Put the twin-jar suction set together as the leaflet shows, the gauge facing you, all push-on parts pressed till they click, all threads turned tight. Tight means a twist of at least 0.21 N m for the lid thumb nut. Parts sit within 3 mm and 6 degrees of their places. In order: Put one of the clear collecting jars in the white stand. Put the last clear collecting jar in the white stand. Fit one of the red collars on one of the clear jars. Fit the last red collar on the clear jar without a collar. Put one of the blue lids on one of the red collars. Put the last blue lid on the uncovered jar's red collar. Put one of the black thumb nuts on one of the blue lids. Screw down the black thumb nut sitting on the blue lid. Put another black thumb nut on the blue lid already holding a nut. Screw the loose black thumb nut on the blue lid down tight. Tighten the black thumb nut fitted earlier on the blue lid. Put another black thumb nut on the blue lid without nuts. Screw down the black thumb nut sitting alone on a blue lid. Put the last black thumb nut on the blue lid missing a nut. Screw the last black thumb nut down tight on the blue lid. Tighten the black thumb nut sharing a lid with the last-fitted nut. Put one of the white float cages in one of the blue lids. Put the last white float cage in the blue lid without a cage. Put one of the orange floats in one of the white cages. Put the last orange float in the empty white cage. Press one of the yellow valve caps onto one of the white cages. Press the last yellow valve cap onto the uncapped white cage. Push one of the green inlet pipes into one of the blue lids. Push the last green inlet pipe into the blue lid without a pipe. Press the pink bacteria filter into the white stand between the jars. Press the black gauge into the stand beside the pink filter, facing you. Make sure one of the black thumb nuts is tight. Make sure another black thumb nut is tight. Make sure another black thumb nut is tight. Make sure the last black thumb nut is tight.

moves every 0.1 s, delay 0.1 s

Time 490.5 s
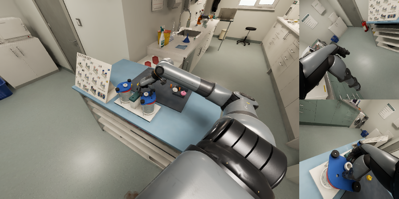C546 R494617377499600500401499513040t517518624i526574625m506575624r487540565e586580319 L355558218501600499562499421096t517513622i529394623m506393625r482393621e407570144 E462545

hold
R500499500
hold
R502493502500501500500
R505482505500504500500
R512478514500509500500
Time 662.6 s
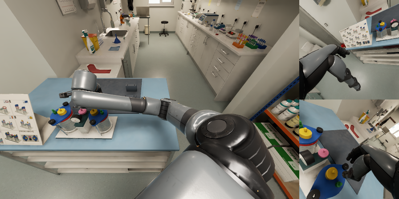C546 R427607351500600500456500590038t517519623i526574624m506574625r487541564e521595328 L355559218501600499562499421096t517513622i529394623m506393625r482393621e407570145 E462545

R500493479499472500500e517497506
R500494478500472500500
R500495479500473500500
R500496479499473500500
R500498478499472500500
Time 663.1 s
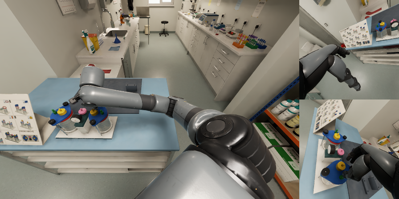C546 R427603340500600500417500556038t517519623i526574624m506574625r487540567e529594330 L355559218501600499562499421096t517513622i529394623m506393625r482393621e407570145 E462545

R500500478500472500500
R501502479500473500500
R500506480499473500500
R500509483499475500500
R500511489499481500500
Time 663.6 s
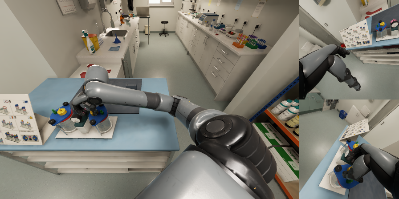C546 R427605328500600500400500506038t517519623i526574624m506574625r487540567e533593331 L355559218501600499562499421096t517513622i529394623m506393625r482393621e407570145 E462545

R500511495499488500500
R501507499500494500500
R501502500500498500500
R500500500
hold
